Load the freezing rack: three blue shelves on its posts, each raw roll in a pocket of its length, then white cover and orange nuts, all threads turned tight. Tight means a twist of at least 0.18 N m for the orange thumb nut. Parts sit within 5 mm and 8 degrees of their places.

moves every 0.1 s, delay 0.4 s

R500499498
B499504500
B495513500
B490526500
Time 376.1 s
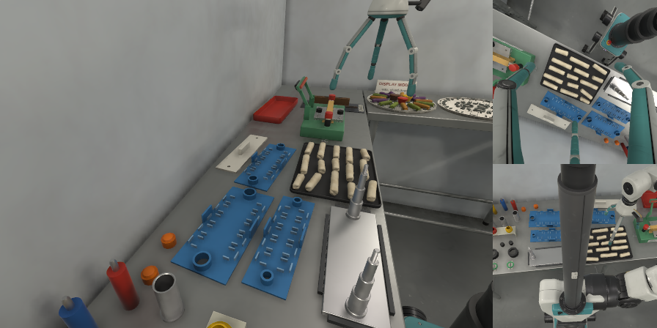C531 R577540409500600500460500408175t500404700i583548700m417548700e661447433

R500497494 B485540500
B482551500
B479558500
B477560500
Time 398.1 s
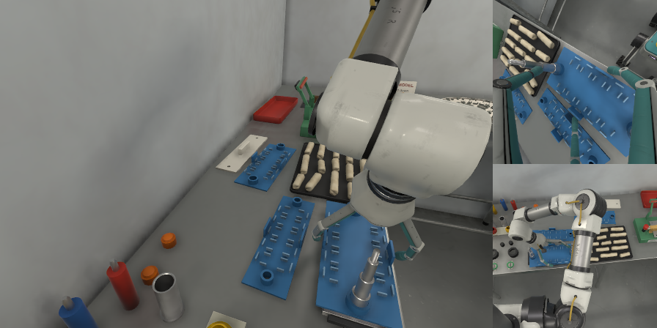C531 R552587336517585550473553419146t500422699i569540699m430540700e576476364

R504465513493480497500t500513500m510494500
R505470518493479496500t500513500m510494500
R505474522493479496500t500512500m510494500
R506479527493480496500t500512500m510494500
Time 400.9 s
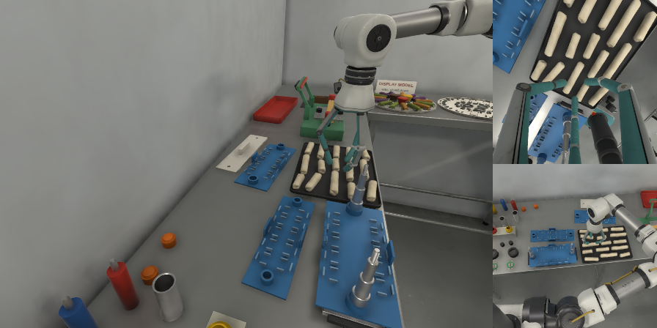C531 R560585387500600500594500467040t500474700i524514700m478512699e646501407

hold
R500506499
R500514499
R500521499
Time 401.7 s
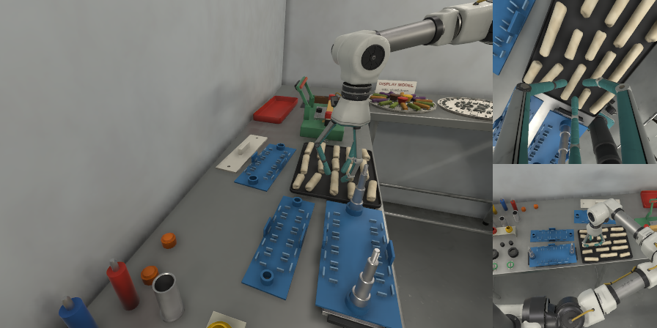C531 R560593388500600500595500468038t500475700i522513699m478513699e645504407

Rt500501500i496498500m503497500
Rt500502499i498498499m502498499
R501498499t500505498i495496498m505497498
R501493499t500506498i497497498
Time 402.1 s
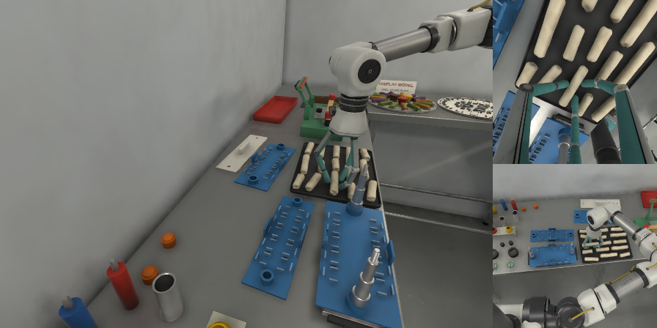C531 R560599388500600500595500468030t500479700i518511699m482511699e644505408

R501485499t500506499i497497499m504497499e505503500
R500471498m502496499
R500458496i497497499
R498445489i497496499
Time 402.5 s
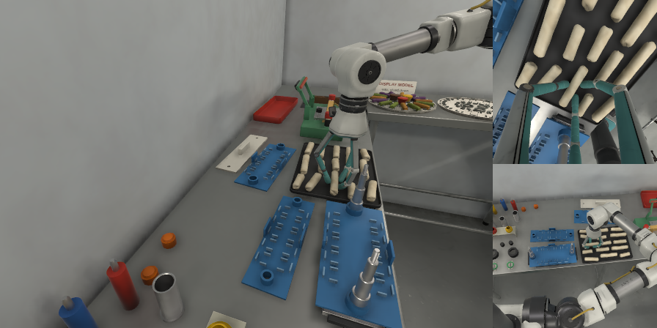C531 R560599388500600500595500468025t500481699i516510699m485510698e644505408

R497439481500501500500t500504499i496497499m503497499
R495442473500507500500
R493449466500514499500e485478496
R492459463500519499500
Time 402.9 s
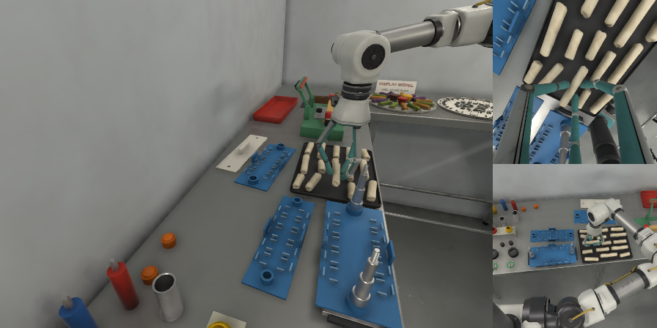C531 R560590387500600500595500468023t500482699i515510699m485509698e645505408

R491467460500522499500
R492475459500523500500i499497499
R492479458500524500500
R491483457500524500500
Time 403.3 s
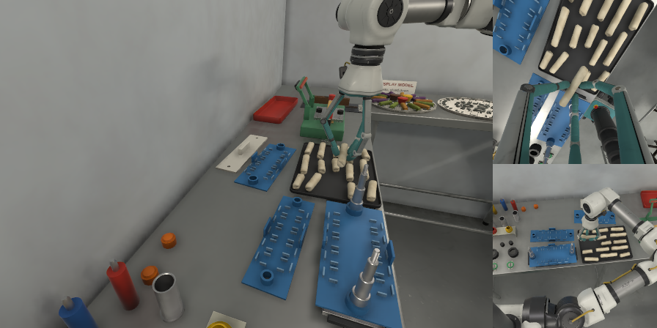C531 R558571379500600500591500459022t500482699i514509698m485509698e643499407

R491486456499525500500e477482492
R490489455499525500500i497498499
R491491455499524500500
R491493454500524500500
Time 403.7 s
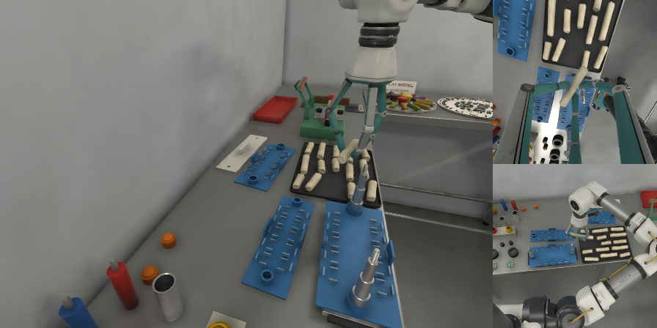C531 R555563366500600500577500437022t500482699i514509698m486509698e636493405

R490495454500524500500
R490497454500524500500
R490500454499524500500
R491504455499524500500e470486483
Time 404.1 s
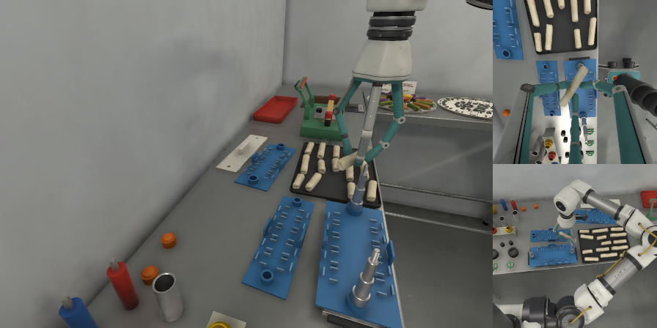C531 R552560351500600500557500418022t500482699i514510698m486509698e627486401

R491508455499524500500
R491513457500524501500
R491517458500525501500
R492524463500525500500i499497499
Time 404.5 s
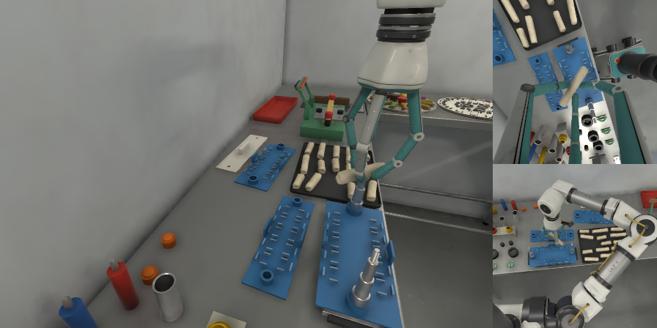C531 R549559336500600500532500405022t500482699i514510698m486509698e616480396

R494529467500524500500
R495536473499524500500
R496541478499523500500
R498545484499519500500e477511489
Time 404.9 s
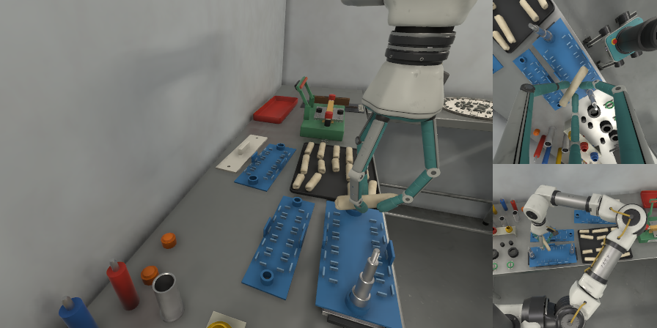C531 R546564322500600500504500400022t500482699i514510698m486509698e605476389

R499547489500514500500e479514492
R500539494
R500528497
R500514499
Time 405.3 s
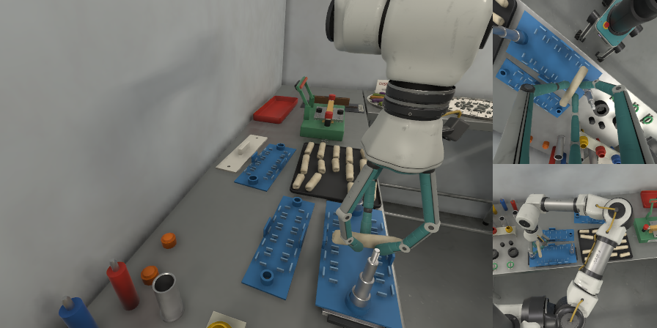C531 R544576313500600499477500403022t500482699i514509698m486509698e594477383

R501506499500500501500
hold
hold
hold
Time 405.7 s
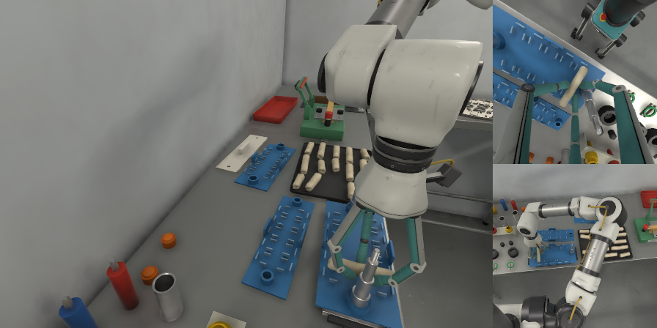C531 R544589311501600500468500405022t500482699i514509698m486509698e588481380

R501502499
R501506500
R501510500
R501510499i498498500
R501508499t500501499i500499500m500499500
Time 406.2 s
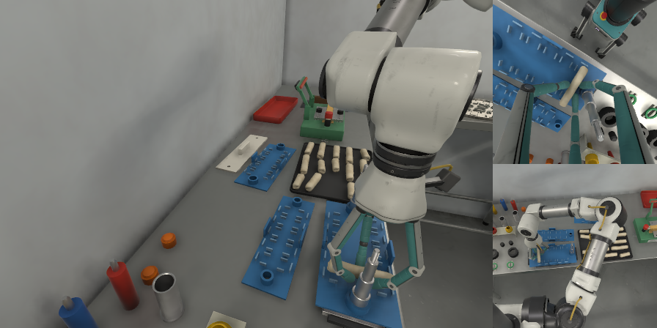C531 R544590311500600499468499405022t500482699i514509698m486509698e588482380

R501505498t500497500i505501501m496502501
Rt500494500i508503501m493503501
R500499498t500494500i508503501m493503501
R500494498i504502500
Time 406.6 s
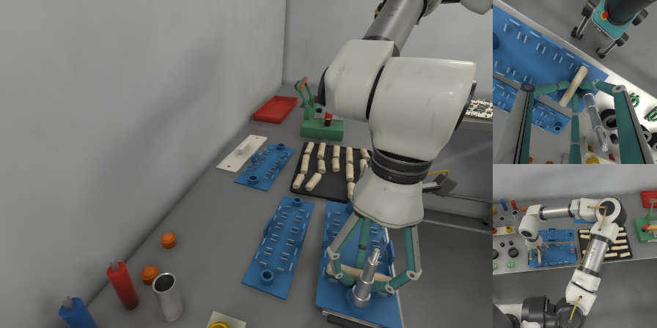C531 R544593312500600500468499405022t500482699i514509698m486509698e587483380

R500486498i501501500
R500471499500499500500
R502457501500498500500
R505446508501492500500
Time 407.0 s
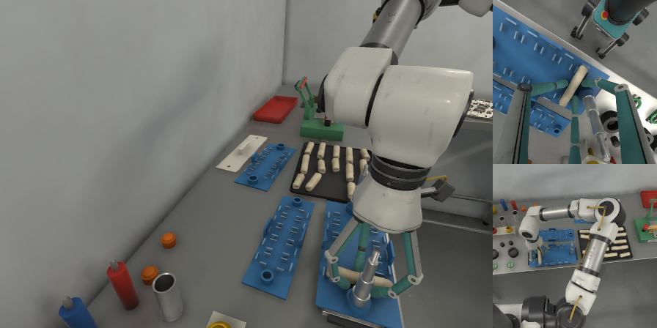C531 R544595311500600500468499405035t500476699i521512699m480512699e586484380

R509442515501486500500
R513445525500481500500
R517452533500478500500e548494525
R521462541500476499500e551501527
